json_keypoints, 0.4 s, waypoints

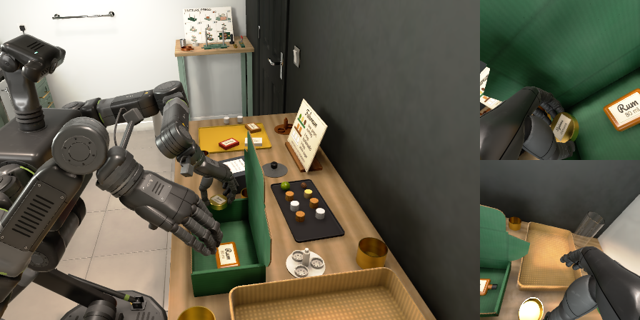R 474 -409 314, 7 23 -97, 96 -28 0, 96, tips 15 -12 123, 21 106 124, 4 106 125, -13 107 122, -28 104 102. L 509 -71 120, -3 2 -100, -97 -22 2, 46, tips 16 -14 124, 21 -75 125, 4 -75 125, -13 -69 121, -28 -71 109. Base. Camera 577 -878 731, -1 86 -51, 100 -1 -3
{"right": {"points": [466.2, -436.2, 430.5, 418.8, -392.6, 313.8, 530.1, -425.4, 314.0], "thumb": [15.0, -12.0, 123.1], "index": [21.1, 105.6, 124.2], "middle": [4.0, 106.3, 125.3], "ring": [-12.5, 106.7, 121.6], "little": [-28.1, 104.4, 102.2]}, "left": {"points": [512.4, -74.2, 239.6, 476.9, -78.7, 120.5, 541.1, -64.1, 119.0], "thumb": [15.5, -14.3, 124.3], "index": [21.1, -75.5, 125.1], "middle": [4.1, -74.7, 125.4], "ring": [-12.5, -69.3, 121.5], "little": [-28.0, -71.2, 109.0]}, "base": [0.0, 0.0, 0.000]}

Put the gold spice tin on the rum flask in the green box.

{"right": {"points": [466.0, -436.6, 430.6, 418.6, -393.0, 313.9, 529.9, -425.8, 314.1]}, "left": {"points": [529.4, -189.9, 231.5, 504.2, -192.4, 111.4, 554.8, -186.2, 111.5], "thumb": [16.0, -26.3, 122.5], "index": [20.7, -70.0, 124.3], "middle": [4.1, -69.6, 124.1], "ring": [-12.5, -69.2, 121.5], "little": [-28.0, -71.4, 109.0]}}
